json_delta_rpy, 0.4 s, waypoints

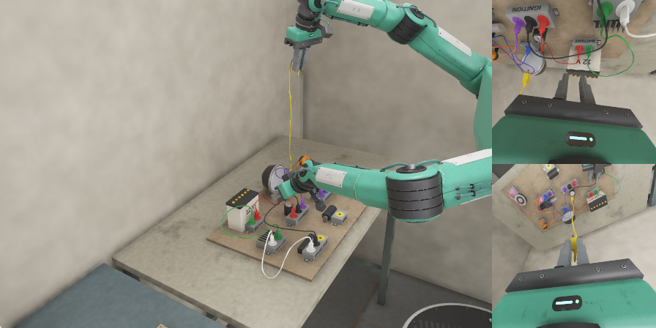R 695 49 1410, 22 -14 -97, 56 83 0, 11. L 738 164 1023, 62 -43 -65, 57 82 0, 22. Base. Camera 467 1297 1740, 28 -84 -46, -96 -29 -6

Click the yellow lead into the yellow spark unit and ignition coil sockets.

{"right": {"position": {"x": -0.1, "y": -0.4, "z": 0.1}, "rotation": {"roll": 0.0, "pitch": 0.1, "yaw": 0.1}, "grip": 0.00}, "left": {"position": {"x": -48.4, "y": -99.4, "z": 4.3}, "rotation": {"roll": 6.7, "pitch": 10.1, "yaw": 4.8}, "grip": 0.38}, "base": {"forward": 0.1, "left": 0.1, "turn_left": 0.0}}
